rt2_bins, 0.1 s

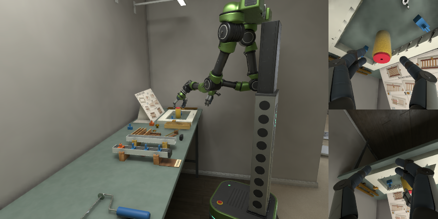R 386 -205 139, 28 0 -96, 0 100 0, 54, tips 0 -36 145, 12 35 147, -12 34 147. L 629 -66 116, 37 -19 -91, 47 89 0, 76, tips 0 47 145, 12 -46 147, -12 -46 146. Base. Camera -271 1482 507, 55 -80 -23, -83 -56 -4

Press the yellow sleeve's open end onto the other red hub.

0 128 128 128 128 128 128 146 128 128 128 128 128 128 128 128 128 131 127 122 128 128 128 103 128 128 128 128 128 128 128 128 128 128 128 128
